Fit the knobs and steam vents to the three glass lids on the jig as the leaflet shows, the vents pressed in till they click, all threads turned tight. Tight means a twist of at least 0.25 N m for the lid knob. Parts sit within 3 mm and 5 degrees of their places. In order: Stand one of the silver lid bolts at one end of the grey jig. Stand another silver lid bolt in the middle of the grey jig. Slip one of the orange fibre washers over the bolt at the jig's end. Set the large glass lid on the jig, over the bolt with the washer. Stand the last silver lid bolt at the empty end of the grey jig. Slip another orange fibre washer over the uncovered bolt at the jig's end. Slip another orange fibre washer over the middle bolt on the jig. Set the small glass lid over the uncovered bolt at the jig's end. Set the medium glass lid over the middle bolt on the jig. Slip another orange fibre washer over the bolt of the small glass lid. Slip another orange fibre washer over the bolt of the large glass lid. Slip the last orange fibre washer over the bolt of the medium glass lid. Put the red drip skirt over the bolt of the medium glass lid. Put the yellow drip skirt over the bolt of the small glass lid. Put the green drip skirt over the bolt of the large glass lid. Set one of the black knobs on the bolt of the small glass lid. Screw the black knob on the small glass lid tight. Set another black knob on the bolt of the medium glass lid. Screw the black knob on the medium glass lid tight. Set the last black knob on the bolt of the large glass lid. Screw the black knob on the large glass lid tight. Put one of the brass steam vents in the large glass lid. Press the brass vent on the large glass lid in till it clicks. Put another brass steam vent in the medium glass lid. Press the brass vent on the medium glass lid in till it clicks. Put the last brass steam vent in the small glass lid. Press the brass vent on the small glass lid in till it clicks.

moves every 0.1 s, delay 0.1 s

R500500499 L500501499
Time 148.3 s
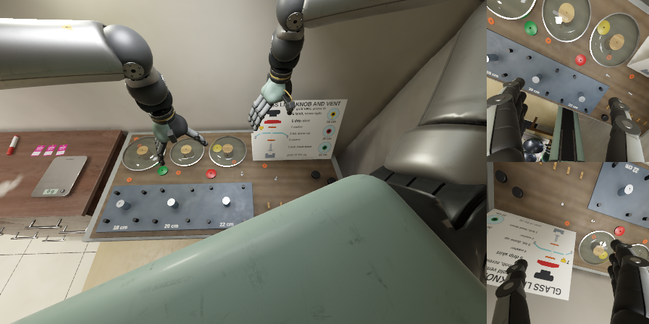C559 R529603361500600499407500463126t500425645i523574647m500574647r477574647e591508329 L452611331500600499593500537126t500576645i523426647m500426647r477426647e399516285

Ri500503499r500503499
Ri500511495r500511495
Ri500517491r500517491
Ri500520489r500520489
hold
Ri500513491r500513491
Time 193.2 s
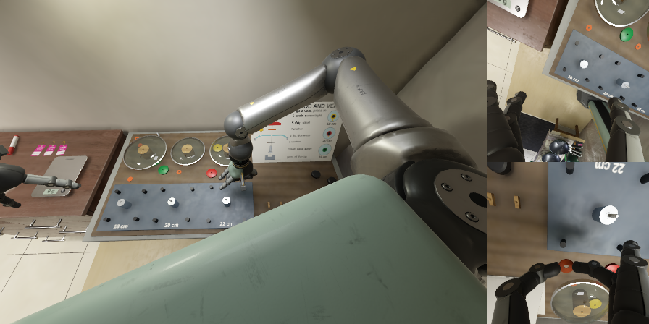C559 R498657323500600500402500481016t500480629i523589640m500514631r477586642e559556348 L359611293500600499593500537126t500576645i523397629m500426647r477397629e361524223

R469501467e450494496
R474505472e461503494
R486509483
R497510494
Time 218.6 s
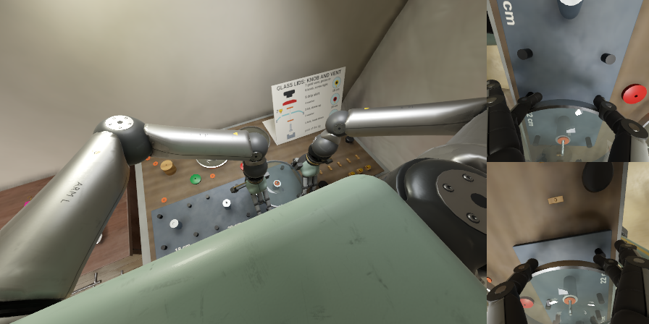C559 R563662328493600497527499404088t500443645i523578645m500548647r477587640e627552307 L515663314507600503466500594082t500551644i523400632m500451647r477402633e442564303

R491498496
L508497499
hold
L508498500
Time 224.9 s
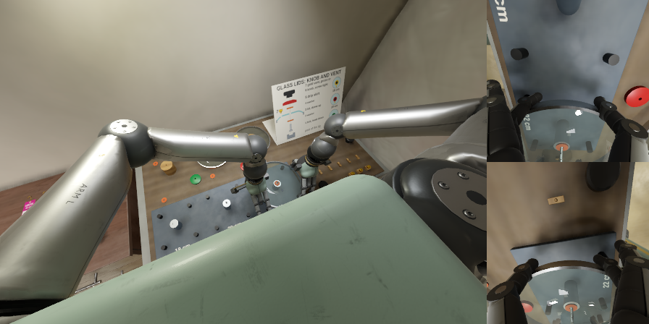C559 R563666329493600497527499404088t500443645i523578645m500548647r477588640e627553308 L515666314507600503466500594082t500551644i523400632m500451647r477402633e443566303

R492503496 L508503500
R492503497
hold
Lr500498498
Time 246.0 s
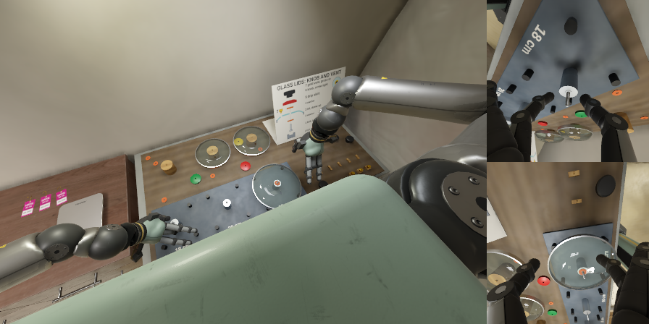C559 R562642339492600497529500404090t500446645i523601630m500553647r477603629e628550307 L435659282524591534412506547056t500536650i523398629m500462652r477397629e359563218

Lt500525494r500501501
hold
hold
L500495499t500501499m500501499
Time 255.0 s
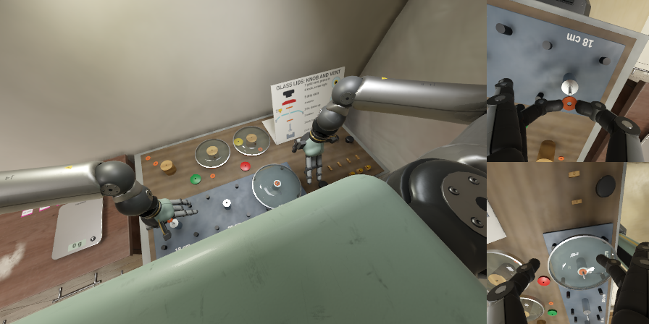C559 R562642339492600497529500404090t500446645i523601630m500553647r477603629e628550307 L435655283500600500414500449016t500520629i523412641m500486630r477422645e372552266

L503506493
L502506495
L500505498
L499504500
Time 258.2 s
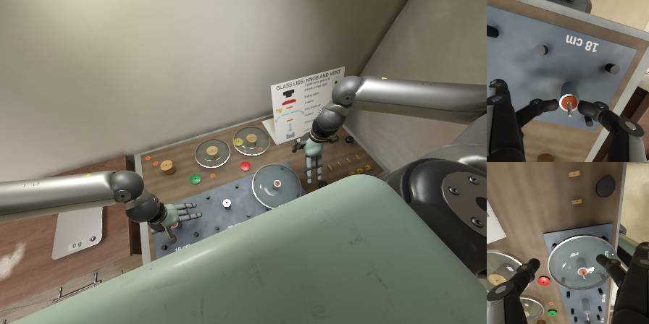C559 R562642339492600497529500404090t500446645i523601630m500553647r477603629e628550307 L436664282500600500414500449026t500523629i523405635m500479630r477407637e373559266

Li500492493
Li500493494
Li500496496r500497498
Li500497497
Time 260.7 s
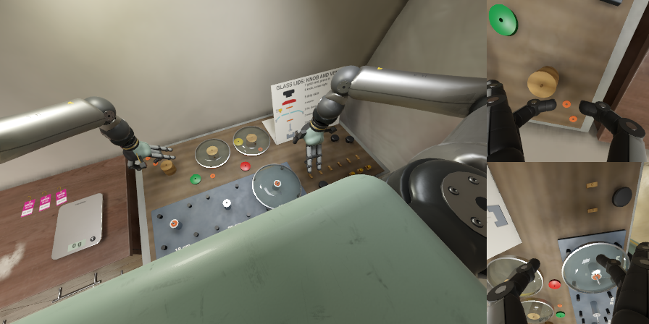C559 R564642350492600497529500404090t500446645i523601630m500553647r477603629e626549310 L399656345501600499414500449031t500525629i523400632m500476630r477397629e385550281

L484530523
L486531518
L491527513
L496518505
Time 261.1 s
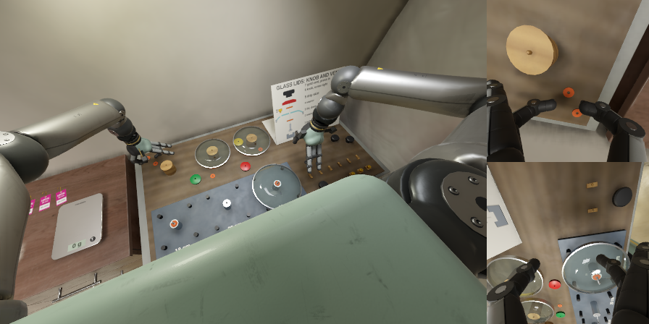C559 R564642350492600497529500404090t500446645i523601630m500553647r477603629e626549310 L392668357501600499414500449031t500525629i523400632m500476630r477397629e399561291

L498510500
hold
hold
hold
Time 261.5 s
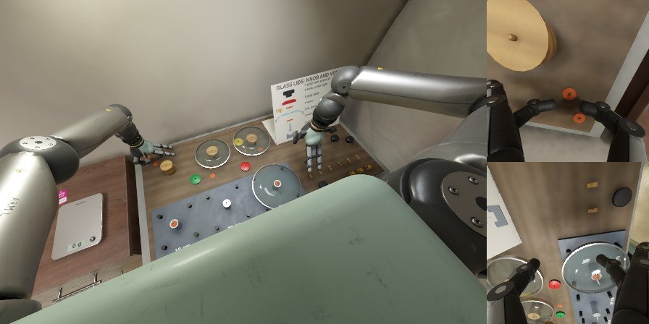C559 R564642350492600497529500404090t500446645i523601630m500553647r477603629e626549310 L391673358500600500414500449031t500525629i523400632m500476630r477397629e405566293

hold
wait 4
L499500498
hold
hold
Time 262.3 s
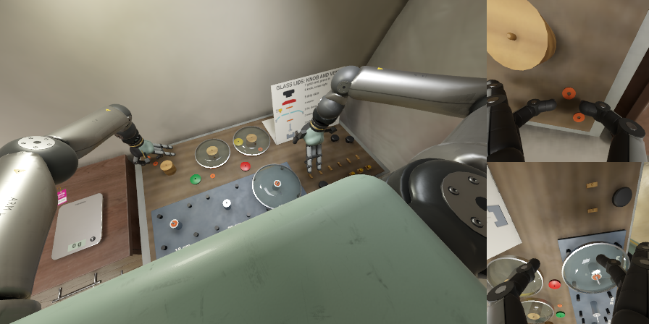C559 R564642350492600497529500404090t500446645i523601630m500553647r477603629e626549310 L391673358500600500414500449031t500525629i523400632m500476630r477397629e404566293

hold
L501504498
L501508498
L500512497
L499513497
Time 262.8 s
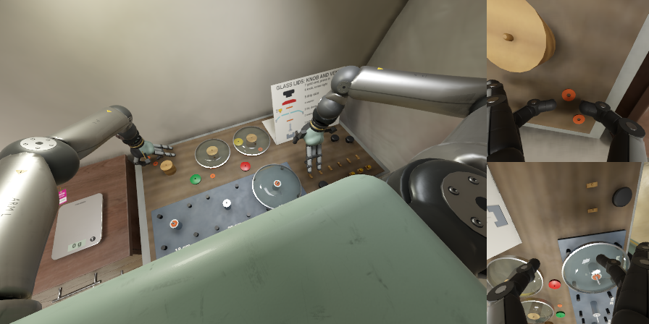C559 R564642350492600497529500404090t500446645i523601630m500553647r477603629e626549310 L391674358500600500414500449031t500525629i523400632m500476630r477397629e405567293

L500510497
L500506499
hold
hold
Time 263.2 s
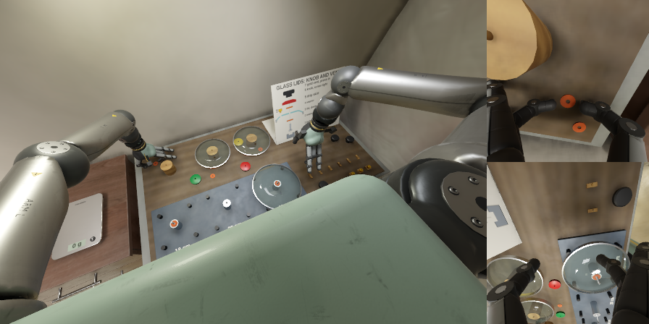C559 R564642350492600497529500404090t500446645i523601630m500553647r477603629e626549310 L391678358500600500414500449031t500525629i523400632m500476630r477397629e407571293

hold
hold
L500501498
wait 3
L500501499
L500502499
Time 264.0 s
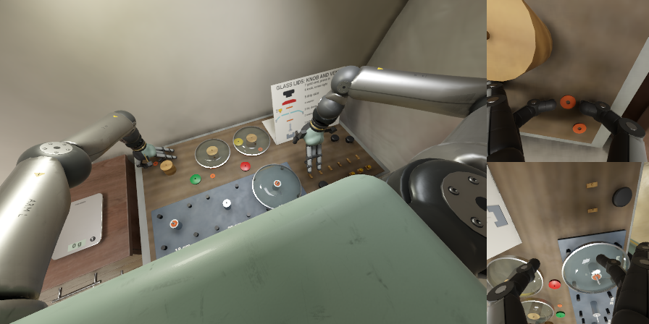C559 R564642350492600497529500404090t500446645i523601630m500553647r477603629e626549310 L391679358500600500414500449031t500525629i523400632m500476630r477397629e407571293

L501503498
L501503498
L500502499i500498498
Li500497498
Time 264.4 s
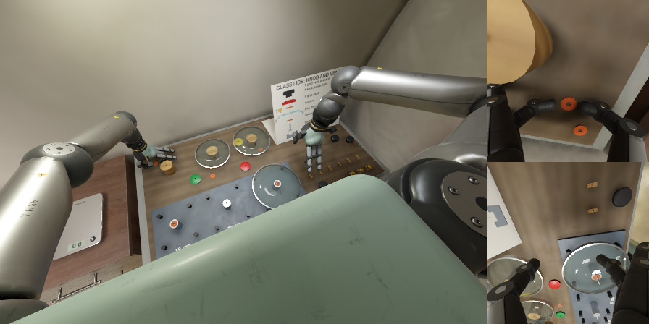C559 R564642350492600497529500404090t500446645i523601630m500553647r477603629e626549310 L391680358500600500414500449031t500525629i523400632m500476630r477397629e408572293

hold
Li500497497
hold
hold
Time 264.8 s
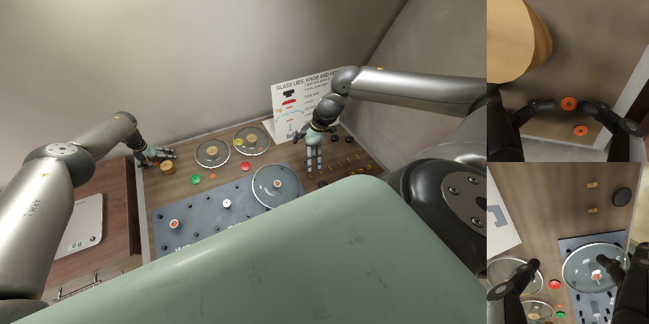C559 R564642350492600497529500404090t500446645i523601630m500553647r477603629e626549310 L391680358500600500414500449031t500525629i523398630m500477630r477397629e409572293

L500501498m500500501
Lt500498501m500501501
Lt500495500m500504500
Lm500505500
Lt500496500
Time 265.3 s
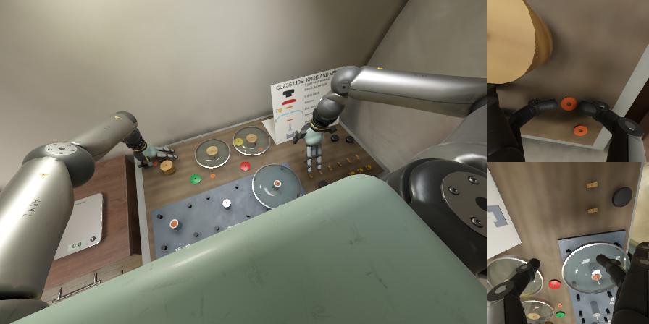C559 R564642350492600497529500404090t500446645i523601630m500553647r477603629e626549310 L391680358500600500414500449027t500523629i523397629m500478630r477397629e408572293

Lt500497500m500504500
Lm500504500
Lt500497500m500504500
L500502499t500497500m500504500
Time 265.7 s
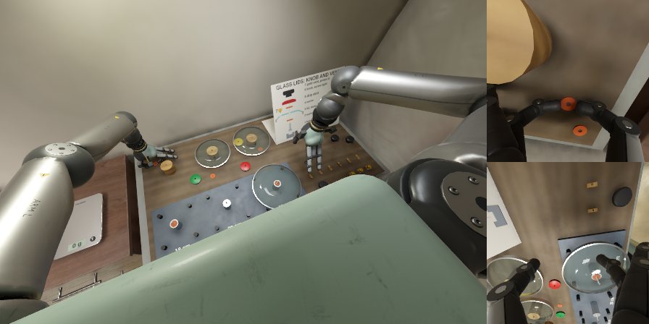C559 R564642350492600497529500404090t500446645i523601630m500553647r477603629e626549310 L391680358500600500414500449019t500520629i523397629m500483630r477397629e409572293

Lt500496500m500504500
Lt500501500m500500501
Lt500499499i500502502m500503499r500501501
Lt500498498i500505505m500506497r500504503
Lt500496498i500506505m500507496r500506505
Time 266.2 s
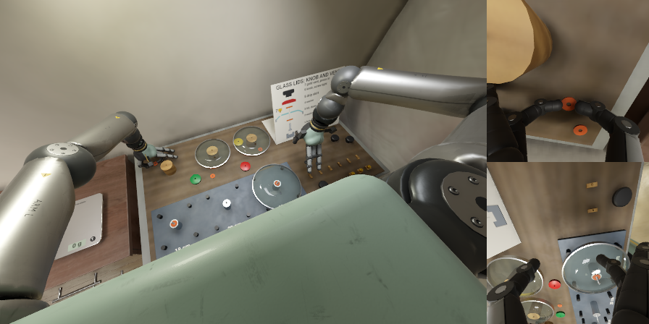C559 R564642350492600497529500404090t500446645i523601630m500553647r477603629e626549311 L391680358500600500414500449016t500519629i523397629m500485630r477397629e409572293

Li500506505r500506505
Lt500494498i500506505m500508497r500506505
Li500506505r500506505
Li500506505r500506505
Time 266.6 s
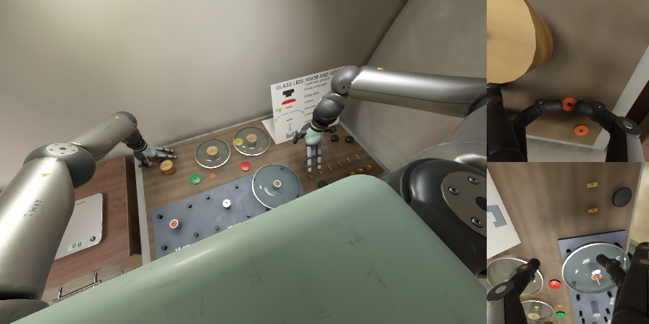C559 R564642350492600497529500404090t500446645i523601630m500553647r477603629e626549311 L391680358501600500414501449016t500519629i523401632m500486630r477401632e409572293

L499501497
L499499497i500507505m500509495r500507505
L499495497i500508506r500508506
L501487495
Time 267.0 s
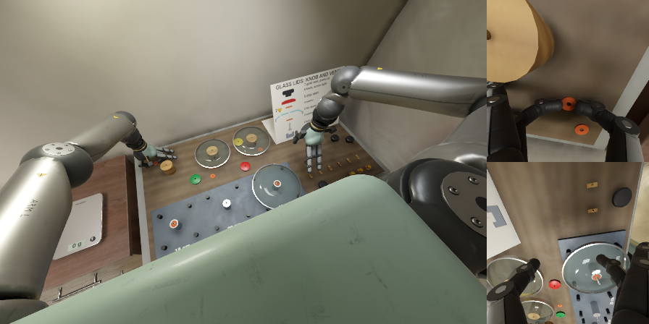C559 R564642350492600497529500404090t500446645i523601630m500553647r477603629e626549310 L391679358501600501414501449016t500519629i523404635m500485631r477404635e408571293

L505478494i500507504r500506504
L511465492
L517456489e471461488
L520453487i500505503r500502501
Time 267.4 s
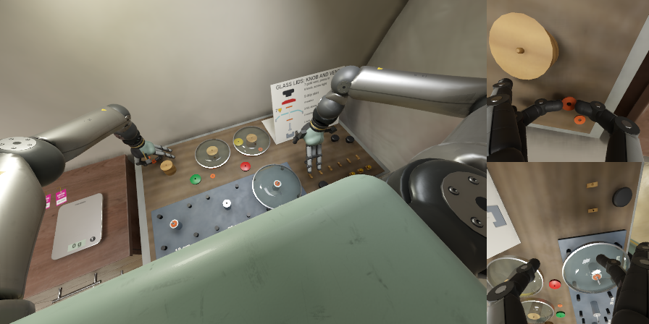C559 R564642350492600497529500404090t500446645i523601630m500553647r477603629e626549310 L394669356500600500414500449016t500519629i523413641m500486631r477412641e398562290

L522457485i500507504r500503501
L529465482
L537475478i500504502r500503502
L542487475r500505502
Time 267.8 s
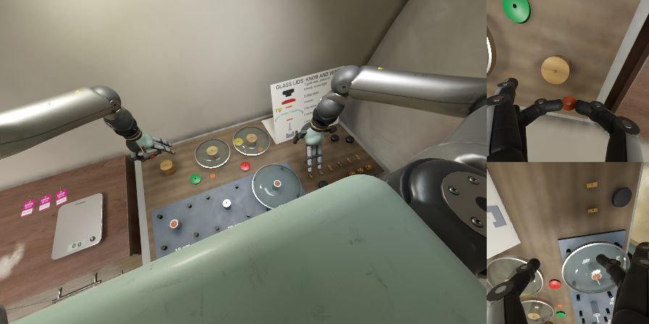C559 R564642350492600497529500404090t500446645i523601630m500553647r477603629e626549310 L404651350500600501414500449016t500519629i523418644m500486631r477415642e388548284

L545496474e497496498
L545501474i500501500r500502501e500499502
L545501474r500503501e504501503
L546501473e505502506
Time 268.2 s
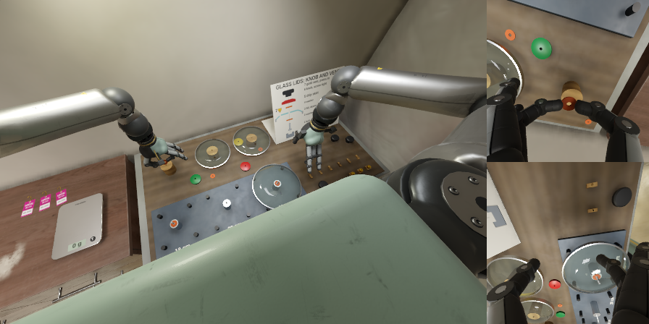C559 R564643350492600497529500404090t500446645i523601630m500553647r477603629e626549311 L423647339500600500414500449016t500519629i523420645m500486631r477420644e386547283

L545501473i500502500
L545500473e512496511
L546501473e517493514
L545501474e519496515
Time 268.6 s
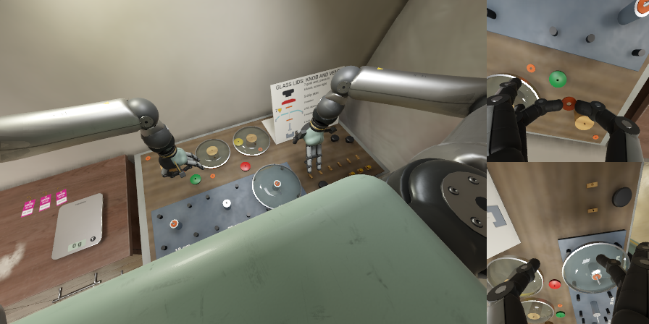C559 R564642350492600497529500404090t500446645i523601630m500553647r477603629e626549311 L443647327500600500414500449016t500519629i523423645m500486631r477422645e390547286

L545501473e520503515
Re500497501 L544500474e524501515
L545501473e530494518
Re499498501 L544504474e533495518
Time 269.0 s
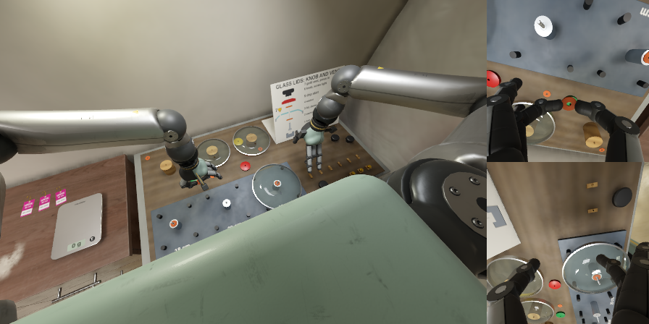C559 R564642350492600497529500404090t500446645i523601630m500553647r477603629e626549310 L462647316500600500414500449016t500519629i523423645m500486631r477422645e400546292

L541508475e532503517
Re499497501 L537511478500499499500e531510513
L530515481
L518515488
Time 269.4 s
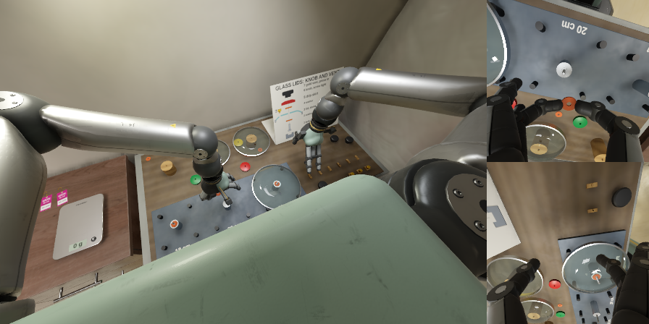C559 R564643351492600497529500404090t500446645i523601630m500553647r477603629e625549311 L480650306500600500415500448016t500519629i523423645m500486631r477422645e414548300

L506511496
L500507498
L499503499
hold
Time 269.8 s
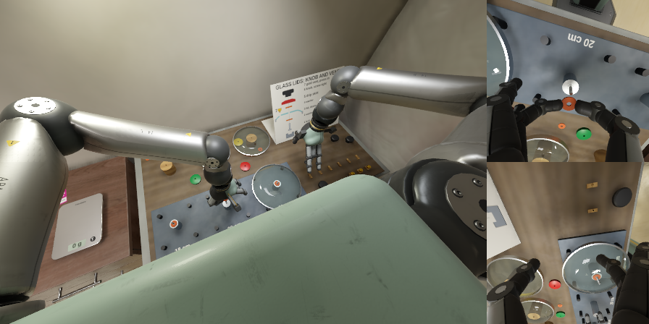C559 R564642350492600497529500404090t500446645i523601630m500553647r477603629e625549311 L485654303500600500415500448016t500519629i523423645m500486631r477422645e419552301

hold
hold
L500502497
L501503495
L502505493
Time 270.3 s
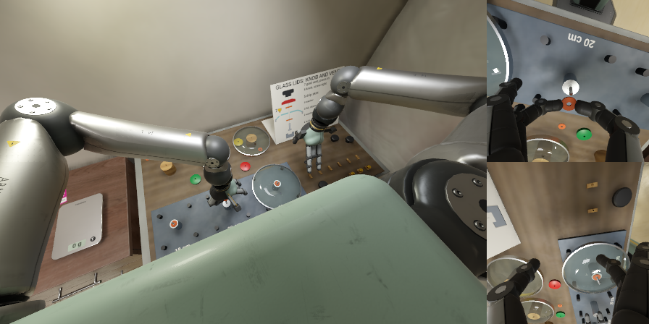C559 R564643350492600497529500404090t500446645i523601630m500553647r477603629e625549311 L485655302500600500415500448016t500519629i523423645m500486631r477422645e419552301

L503505493
L502505495
L500505497
L498504499
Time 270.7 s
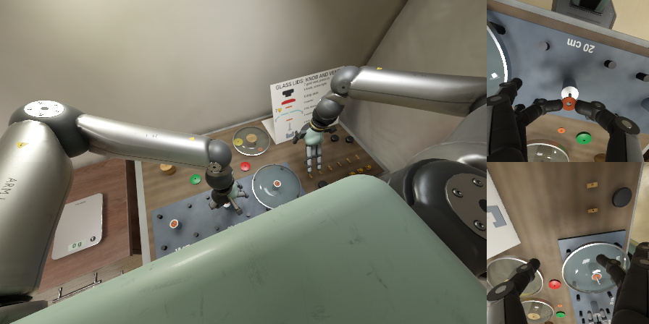C559 R564643350492600497529500404090t500446645i523601630m500553647r477603629e625549311 L486657300500600500415500448016t500519629i523423645m500486631r477422645e420554301

L498504500
L498504500
hold
L499503499
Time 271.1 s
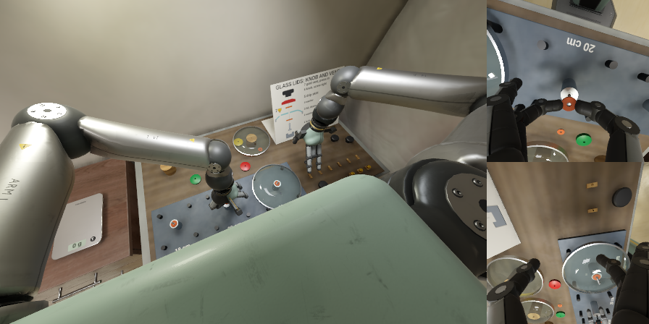C559 R564643350492600497529500404090t500446645i523601630m500553647r477603629e625549311 L486658300500600500415500448016t500519629i523423645m500486630r477422645e420555301

hold
L500502499
L500501499
hold
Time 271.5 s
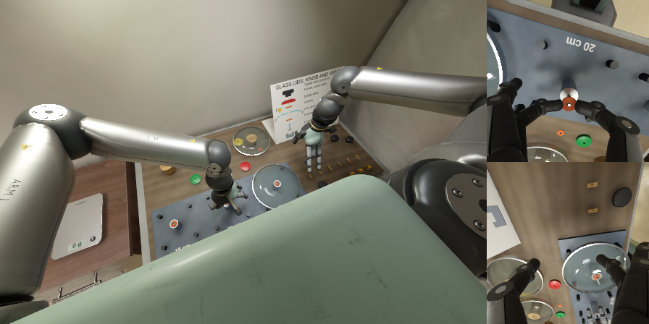C559 R564643350492600497529500404090t500446645i523601630m500553647r477603629e625549311 L486659301500600500415500448016t500519629i523423645m500486630r477422645e420555301

hold
hold
L499503499
L499506499
L500509499
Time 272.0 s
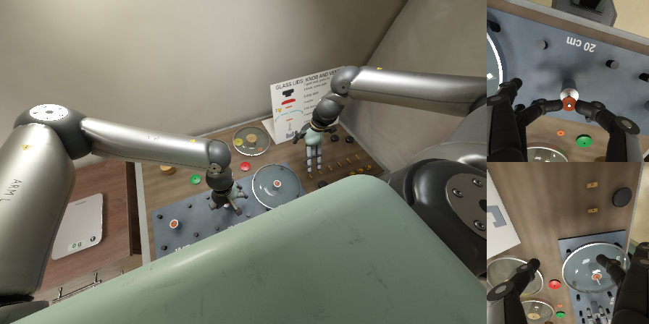C559 R564643350492600497529500404090t500446645i523601630m500553647r477603629e625549311 L485659301500600500415500448016t500519629i523423645m500486630r477422645e420555301

L500511499
L500510498
L499507498
L499504499
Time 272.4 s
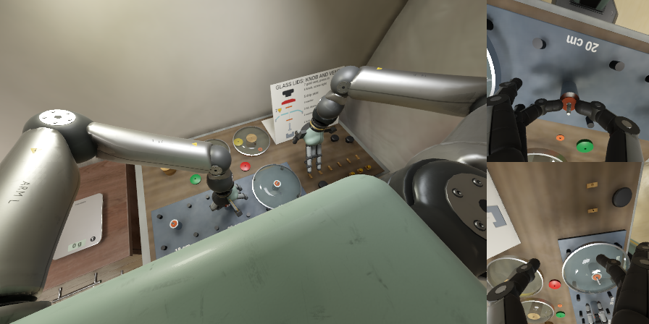C559 R564643350492600497529500404090t500446645i523601630m500553647r477603629e625549311 L486663301500600500415500448016t500519629i523423645m500486630r477422645e420558301

Lm500508496
hold
hold
hold
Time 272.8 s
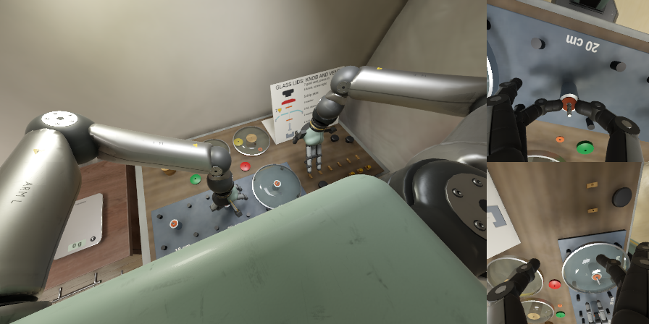C559 R564643350492600497529500404090t500446645i523601630m500553647r477603629e625549311 L486664301500600500415500448016t500519629i523423645m500486630r477422645e420559301

hold
L500502499
hold
hold
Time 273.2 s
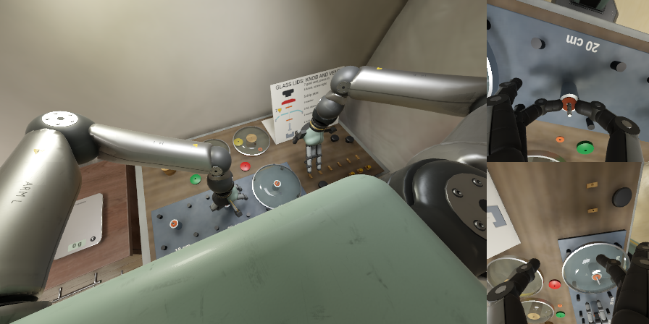C559 R564643350492600497529500404090t500446645i523601630m500553647r477603629e625549311 L486664301500600500415500448016t500519629i523423645m500486630r477422645e420559301

Lt500496497m500506497
Lt500499499m500502499
Lt500501500m500499500
hold
L499501499t500501500m500498500
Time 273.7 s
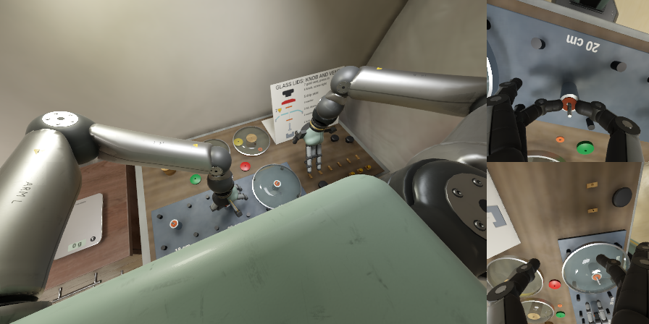C559 R564643350492600497529500404090t500446645i523601630m500553647r477603629e625549311 L486664301500600500415500448016t500519629i523423645m500486630r477422645e420559301

Lt500502500
Lt500504500i500495498m500495500r500495498
Lt500506500i500490495m500494500r500489494
Lt500506500i500482490r500484491
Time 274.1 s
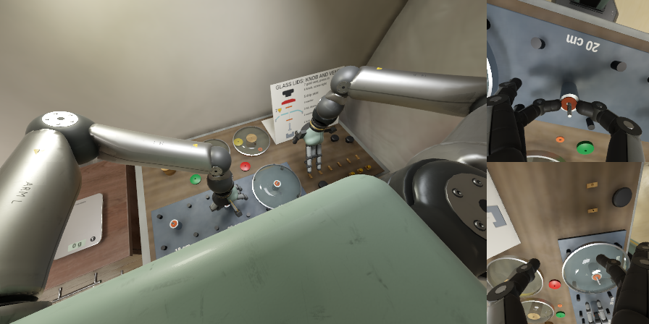C559 R564643350492600497529500404090t500446645i523601630m500553647r477603629e625549311 L486664301500600500415500448021t500521629i523421644m500482630r477420644e420559301

Lr500484490
Li500485490r500486490
Lt500499500i500490493r500490493
Lr500494495
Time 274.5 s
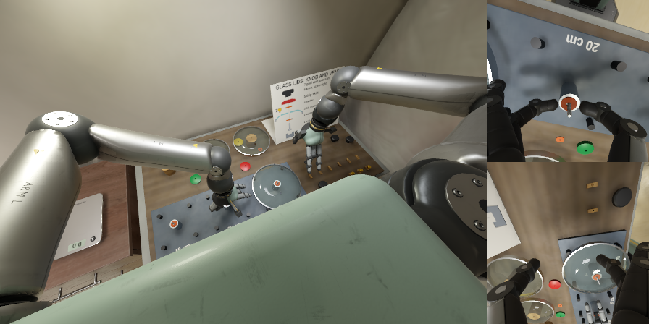C559 R564643350492600497529500404090t500446645i523601630m500553647r477603629e625549311 L485664301500600500415500448030t500526628i523403634m500478630r477403633e420559301

Lt500497500i500497497r500496497
Li500499499
Lt500499501
Lt500505507m500494506
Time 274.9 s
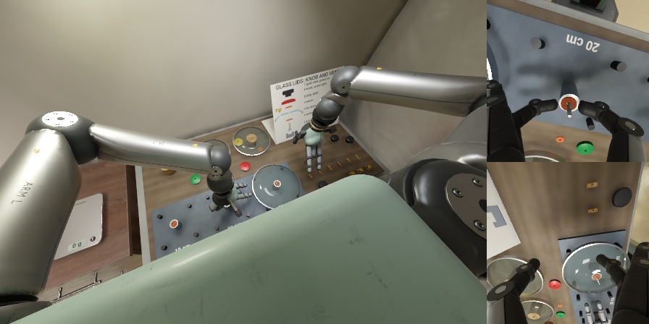C559 R564643350492600497529500404090t500446645i523601630m500553647r477603629e625549311 L485664301500600500415500448028t500524628i523400632m500478630r477397629e420559301

Lt500521516i500496497m500478515
Lt500541518m500460517
Lt500550514i500498498m500455510
Lm500467502
